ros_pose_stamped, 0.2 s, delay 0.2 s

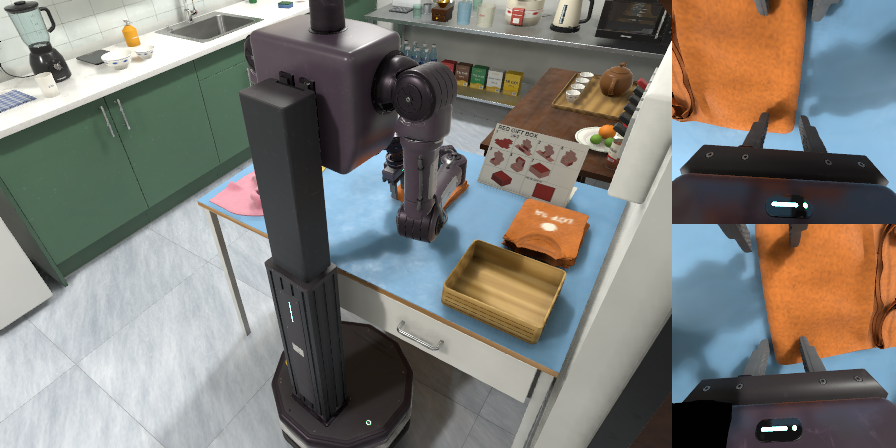R 414 -76 836, 15 17 -97, 99 2 15, 43. L 406 54 838, 15 0 -99, -99 -2 -15, 43. Base. Camera -647 -670 1739, 55 54 -63, 66 -74 -6
right_pose: {position: {x: 0.4136, y: -0.0763, z: 0.8358}, orientation: {x: -0.691, y: -0.713, z: -0.115, w: 0.007}}
right_gripper: {position: 0.0429}
left_pose: {position: {x: 0.4061, y: 0.0535, z: 0.8378}, orientation: {x: -0.713, y: 0.697, z: -0.053, w: 0.054}}
left_gripper: {position: 0.0435}
base: {forward: 0.0000, left: 0.0000, turn_left: 0.000}

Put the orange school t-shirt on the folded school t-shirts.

right_pose: {position: {x: 0.4149, y: -0.0763, z: 0.8258}, orientation: {x: -0.691, y: -0.713, z: -0.115, w: 0.007}}
left_pose: {position: {x: 0.4056, y: 0.0534, z: 0.8269}, orientation: {x: -0.709, y: 0.700, z: -0.055, w: 0.059}}
base: {forward: -0.0001, left: 0.0000, turn_left: 0.000}
